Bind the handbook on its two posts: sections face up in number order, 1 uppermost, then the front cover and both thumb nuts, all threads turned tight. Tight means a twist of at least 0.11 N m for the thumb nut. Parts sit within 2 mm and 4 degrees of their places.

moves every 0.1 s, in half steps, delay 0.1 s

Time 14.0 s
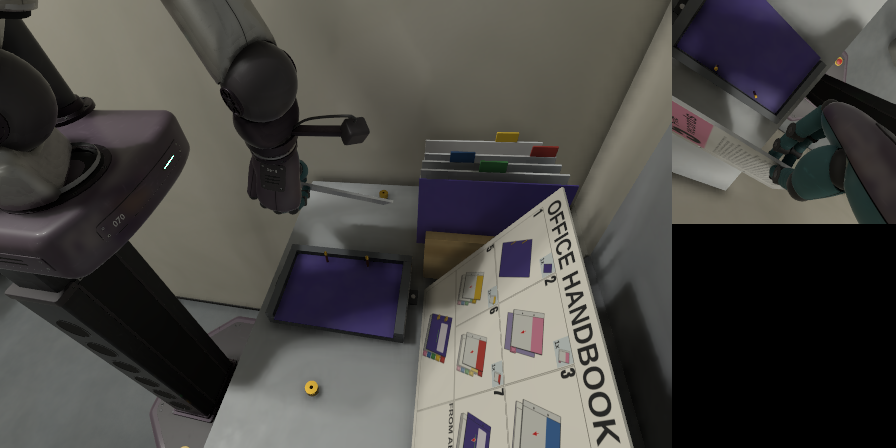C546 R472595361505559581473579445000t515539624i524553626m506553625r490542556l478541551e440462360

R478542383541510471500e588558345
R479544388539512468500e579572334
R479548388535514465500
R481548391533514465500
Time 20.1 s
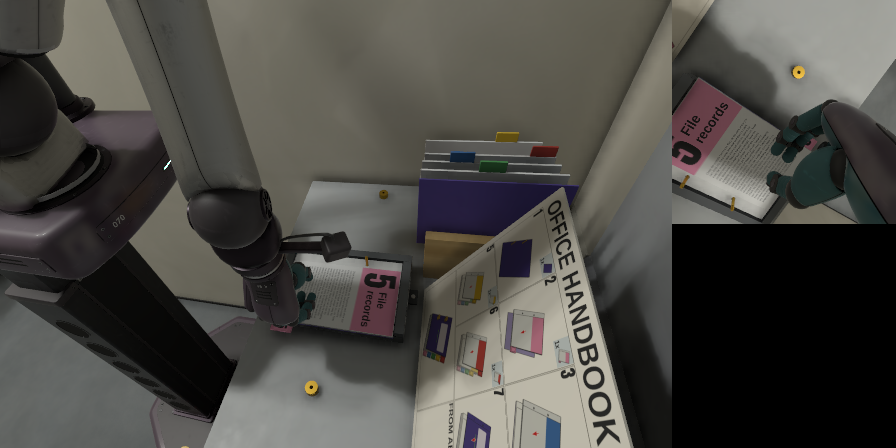C546 R475614330514574566480567428016t515531624i524562625m506563625r490540566l478539559e458474352

R590410559475500524500
R596412562474500522500
R600414564474500520500
R602416568474500515500
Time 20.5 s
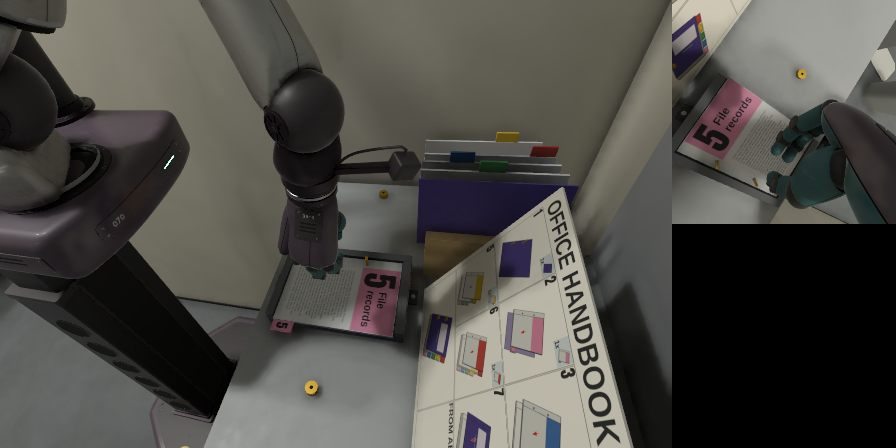C546 R489600339503584555472553420016t515531624i524562625m506563625r490540566l478539559e449474373

R603418570473500513500
R604422571474500511500
R606424570473500509500
R609438573472498507500
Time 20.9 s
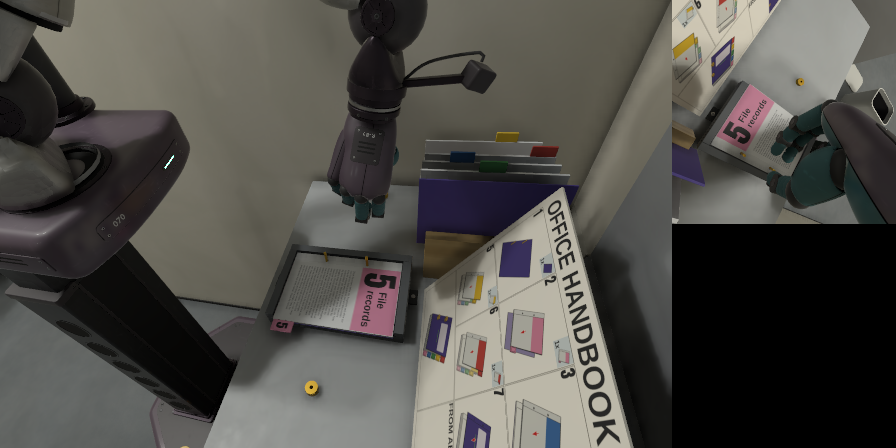C546 R506587350497591541469538413016t515531624i524562625m506563625r490540566l478539559e447479385

R613458575470496504500
R616482580466494501500
R616500583461492497500
R602518575461490493500
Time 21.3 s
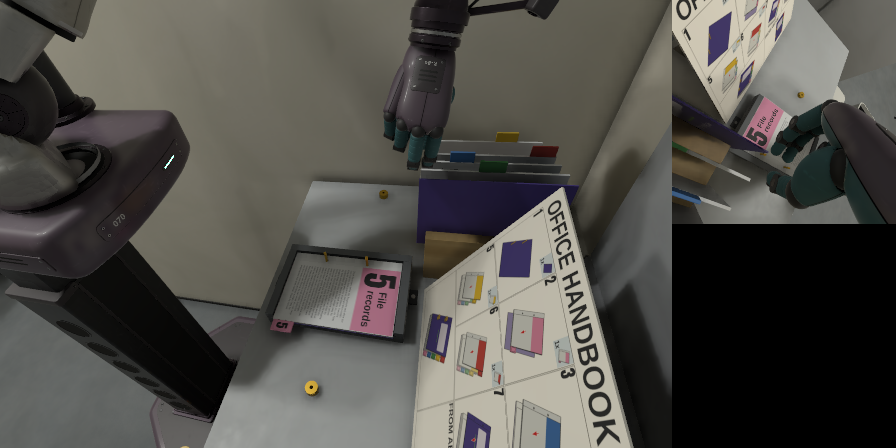C546 R524580361494597524470521407016t515531624i524562625m506563625r490540566l478539559e454492392

R579534560464490491500
R552538542471490489500
R533532525478492490500
R518522515
